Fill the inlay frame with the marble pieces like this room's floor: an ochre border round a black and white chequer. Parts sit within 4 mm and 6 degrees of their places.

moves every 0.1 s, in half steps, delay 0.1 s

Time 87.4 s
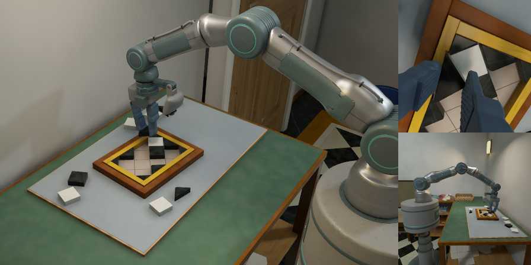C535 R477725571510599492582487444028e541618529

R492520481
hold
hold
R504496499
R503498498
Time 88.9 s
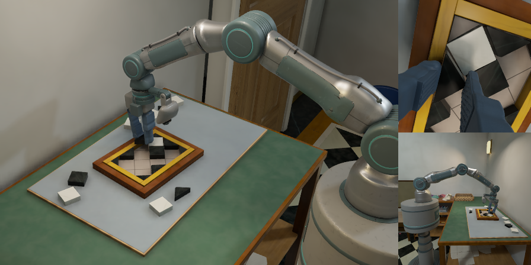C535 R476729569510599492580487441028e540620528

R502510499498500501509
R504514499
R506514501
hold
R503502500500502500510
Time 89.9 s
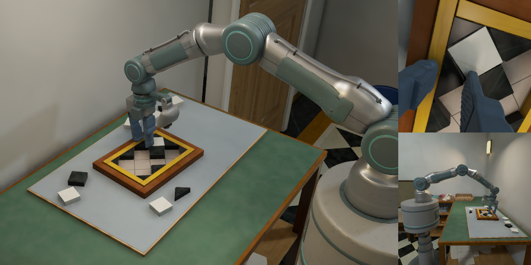C535 R476732569509599491579488440032e540622529

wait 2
R503484498499500498503
R506468501499502498522
R508460524498518501500
R513466553496538505500
R516474591493564511500
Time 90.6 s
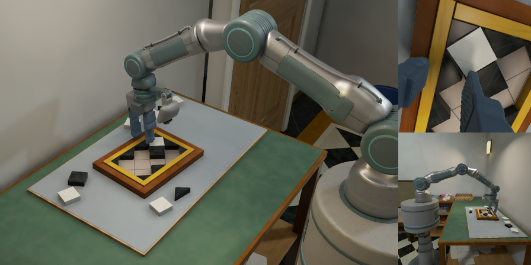C535 R477727572508599490574487434054e543620532

R519480616491582514500
R522486627492592517500
R522492626495592518500
R520494626498592518500
R519496627501592518500
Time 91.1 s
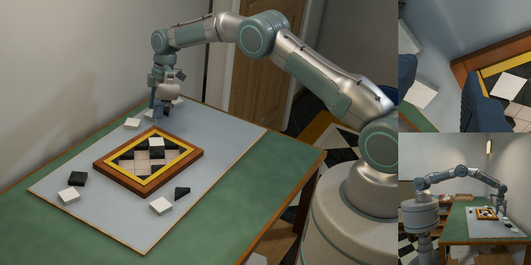C535 R481723599488598485519487403054e552625546

R520496626506592518500
R521496622509590517500
R517502610510582516500
R513514595511572512500
R509528568509552508500
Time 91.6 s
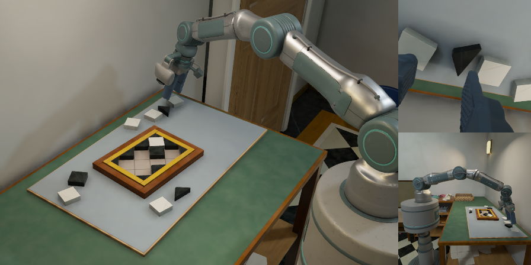C535 R487724634468594509439487422054e561633557

R503530541507532504500
R502520515504514501500
R502506501
R501496496
hold
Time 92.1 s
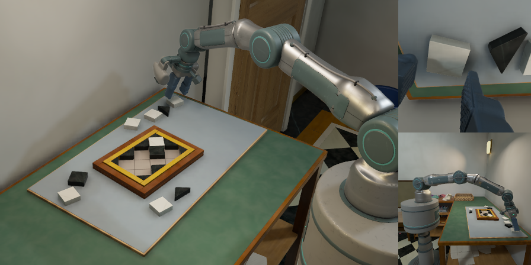C535 R488729643469593518424487436054e561638558

R501496496502500501500
hold
R501504496
R500518497
R500528497
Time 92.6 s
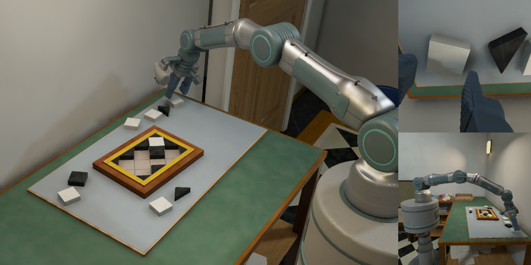C535 R488730643468593519424487436054e561637558

R502524497
R504516495
R504508498
hold
hold
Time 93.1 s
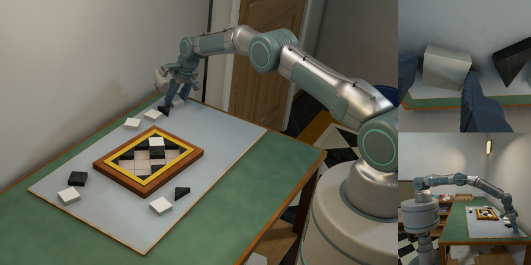C535 R488736643468593519424487436054e561642558

hold
R501496496501500498484
hold
R501498496500500500500
hold
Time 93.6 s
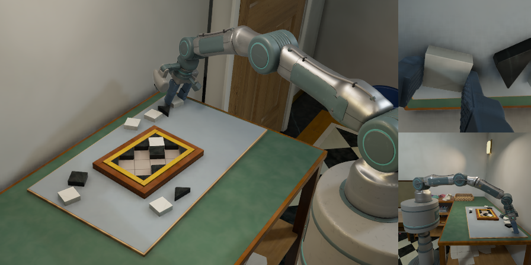C535 R488736643469593519424488436046e561643558

hold
hold
R502474497
R502450491500496500500
R504434472500480500500
R505440445500460500500
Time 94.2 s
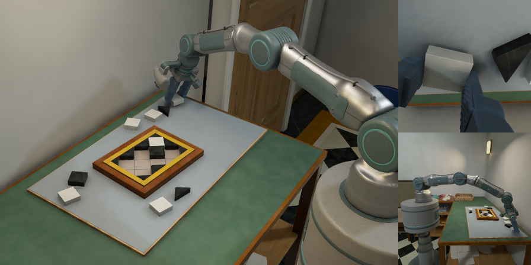C535 R488732643468593519425488435045e561639558

R504454416500436500500
R504468393500416500500
R506484378499406498500
R505490376497404499500
R505496377497404499500
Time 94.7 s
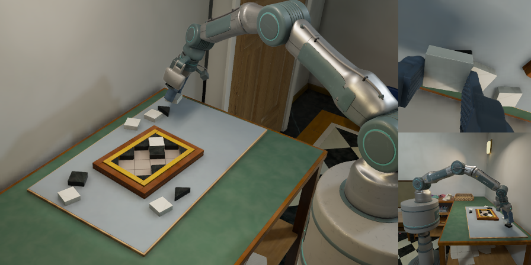C535 R489722618463593496482489402045e563617552

R505496378498402498500
R506496376498402498500
R505498376498404500500
R507498376498404499500
R507498378498402499500
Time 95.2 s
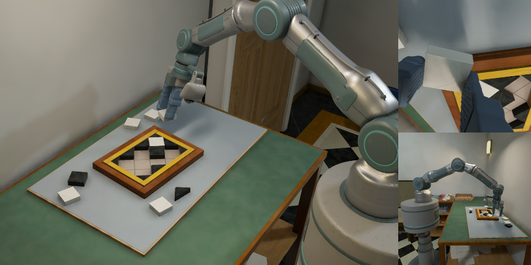C535 R490722590477593472555489418045e559614547

R506498378500402497500
R506502380500406497500
R506508390500414500500
R505516405500426500500
R504522432500446500500
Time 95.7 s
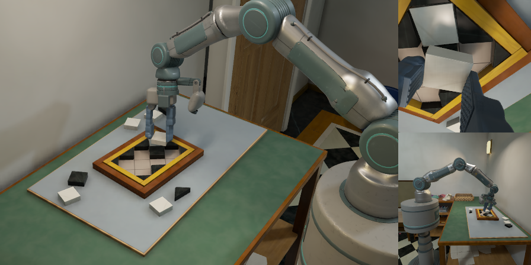C535 R491723558508593465599489493045e547610531

R504524458500468500500
R503514480498486500500
R502504494
hold
hold
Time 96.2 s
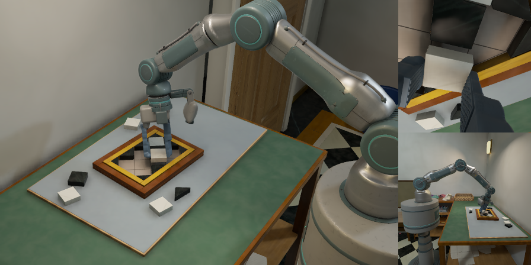C535 R491728550516593467598488514045e544611528

R500506498
R500516498502500500509
R502524498
R502522498
R502512500
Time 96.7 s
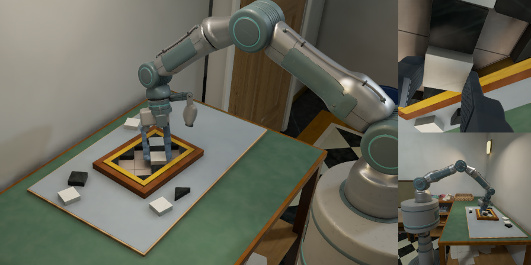C535 R491731550516593467598488514046e544613529

R502504500500500500510
hold
hold
hold
hold
R502498498500500502492
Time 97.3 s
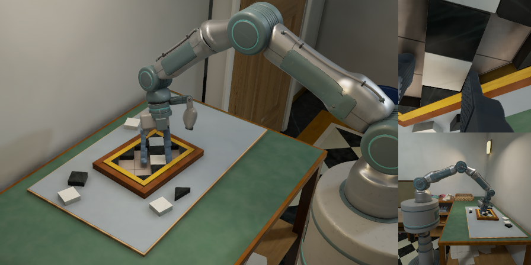C535 R491733550516593467598488514056e543615529

hold
R502496498500500500500
hold
hold
hold
R502474500500500500504
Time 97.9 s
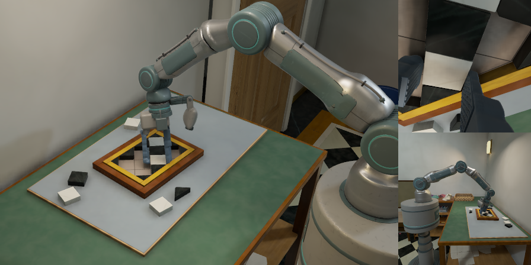C535 R491733550516593467598488514048e543614529

R504452502500504500489
R500448520502518500500
R498462542502538498500
R493474570502564498500
R491482588504584498500
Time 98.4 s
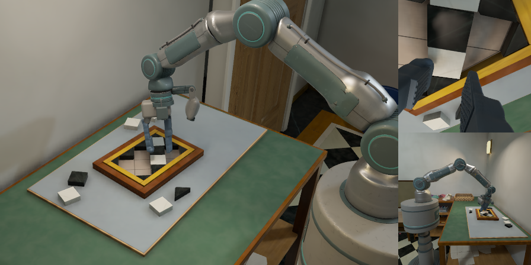C535 R491725554512593467599488501037e546610530

R491490599504594497500
R491494601502594495500
R489496600502594495500
R487496598503594495500
R488496599502594494500
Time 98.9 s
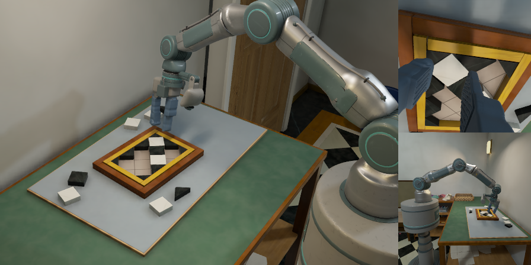C535 R488722582486594469562484423037e555614544

R489496596500594496500
R490498597500594496500
R488496598499596496500
R487498596498596496500
R487500595497592496500
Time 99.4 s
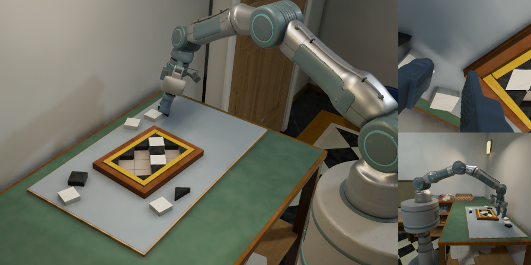C535 R485722605473595484491481402037e558620550

R490512585497584499500
R492524574499574498500
R493530552500554500500
R496530531500532500500
R501520511500514500500
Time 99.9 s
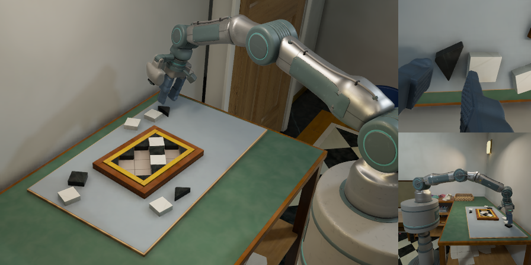C535 R483727627471596501430479432037e558636555

hold
hold
R501496496502500501500
hold
R501496496
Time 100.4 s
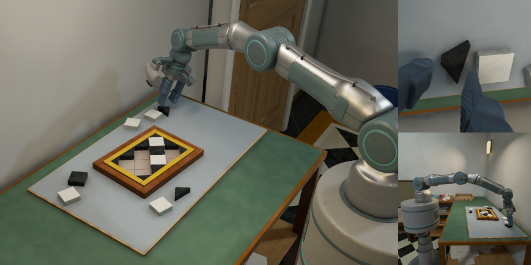C535 R482729629471596503425479437037e558639556

hold
R501498496
R501512496
R502524497
R502528497
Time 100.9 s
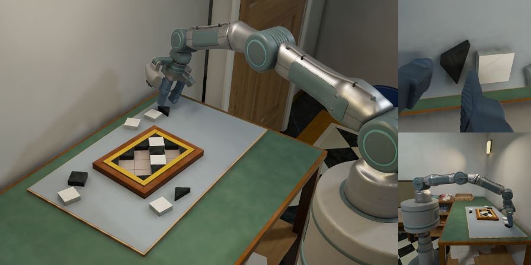C535 R482731629471596503426479437037e558641556

R502520497
R502512497
R502504497
R502500497
hold
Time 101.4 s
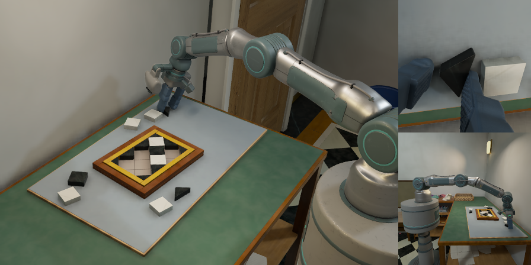C535 R482736629471596503426479437037e558644556

R501496496500500500484
hold
hold
hold
hold
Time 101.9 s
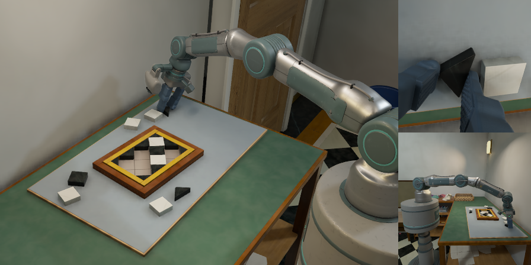C535 R482736629471596503426479437029e558645556

hold
hold
R504496495501500498504
hold
hold
hold
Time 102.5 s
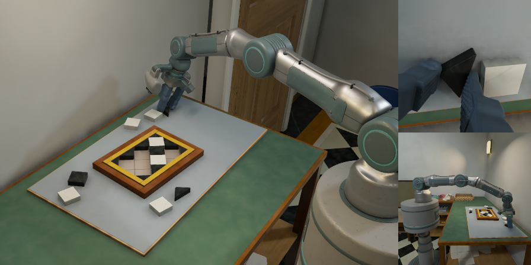C535 R482736629471596503425480437028e557644556

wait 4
R501496493
hold
R502496494
hold
hold
R501472496
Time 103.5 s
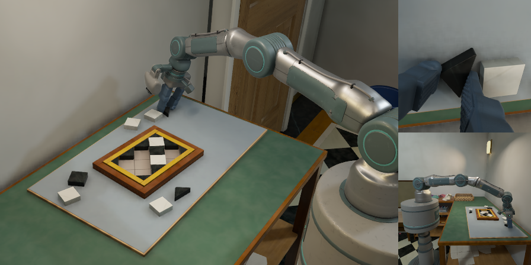C535 R482736629471596503425480437028e557644556

R502448491
R496434472
R492442445500496500500
R482456415500494500500
R479470391500492500500
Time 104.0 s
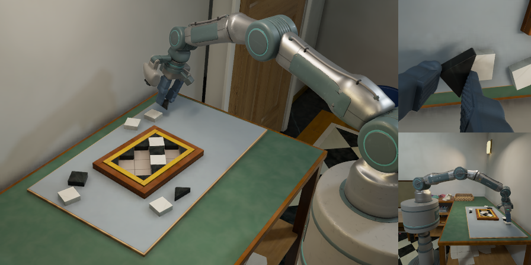C535 R481724622471596503426480435028e557630553

R476484380500492500500
R475490380498490499500
R476496381497490500500
R475496381497492500500
R476496382499492501500
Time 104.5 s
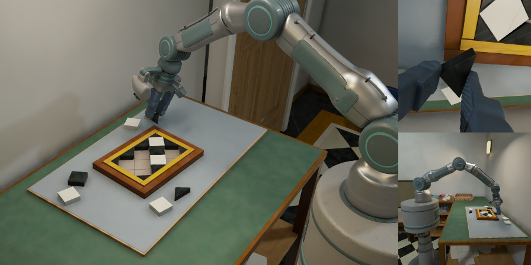C535 R473722589471596500432479430028e552608536

R474496382500492500500
R476498382499492499500
R475496381499490499500
R475498382499490501500
R477500385499492501500
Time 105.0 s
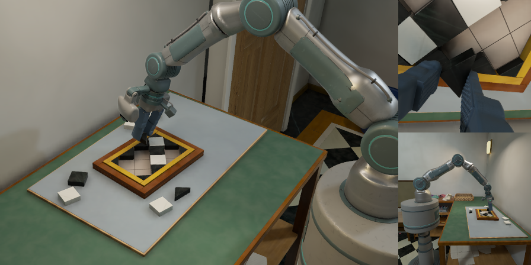C535 R467722561471596498437480425028e548601524

R480508394499492501500
R481516410
R489524435497494500500
R493524461
R499514483
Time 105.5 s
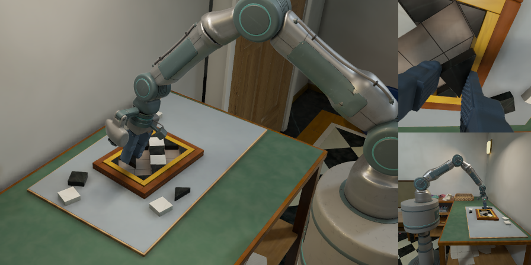C535 R462726539471596496441479422028e544598513

hold
R503496500
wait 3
R503498503
hold
R503498503
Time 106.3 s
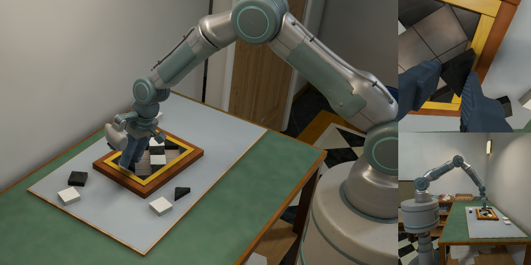C535 R461728537471596495441478422028e542600512

hold
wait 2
R501502502
R498508501501500502509
R498514501
R499514498
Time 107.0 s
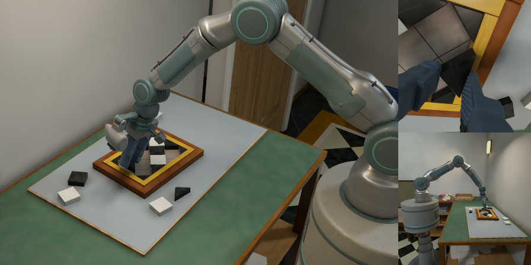C535 R461729538470595496442479422029e542601513

R500508497
R502502499500500500510
R504498499500500500503
hold
hold
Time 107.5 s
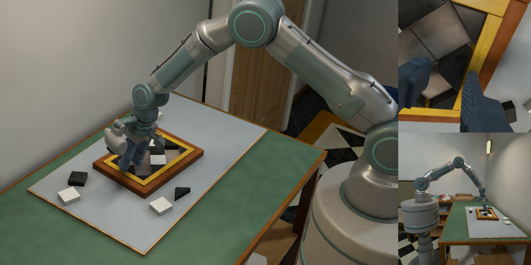C535 R461732538471595496442479422039e541602513

hold
hold
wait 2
R502478499500500500503
R496460495500500500521
R479454481499504498500
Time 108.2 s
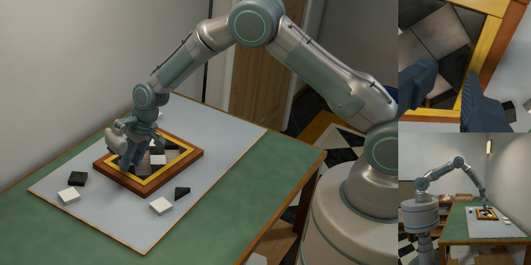C535 R461731538471595496442479422032e541602512

R458466465495508494500
R427476441492512491500
R405486424491516489500
R395492414489518488500
R397498416489518489500
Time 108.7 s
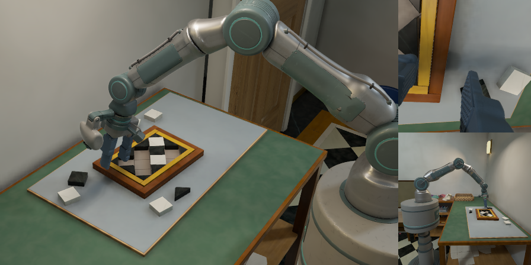C535 R444722524477597493433479429053e533610503

R407508424490516490500
R419516435493514493500
R442528453493510496500
R466534469
R487522487496502502500
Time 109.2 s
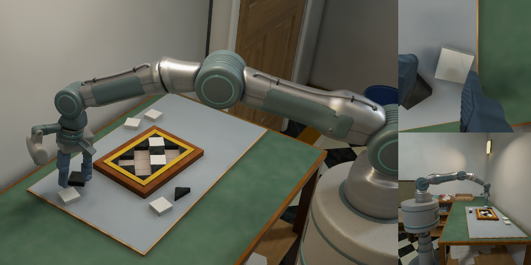C535 R424726508485598489423481439053e523635497

R498504496
hold
hold
hold
hold
hold
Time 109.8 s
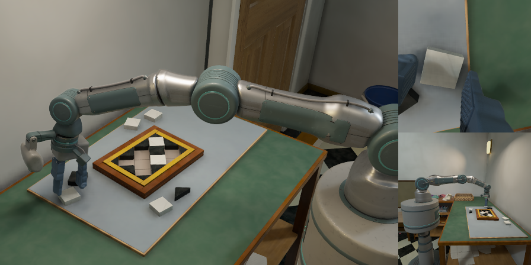C535 R421730506484598487423480440053e522642496

R507496501
hold
hold
hold
R504510501
R504522501
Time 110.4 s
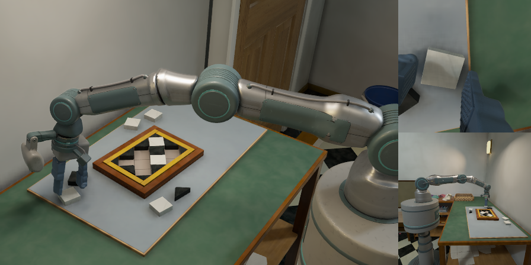C535 R422730507484598487423480440053e522641496

R504528501
R504520501
R506512499
R506504499
R506500499
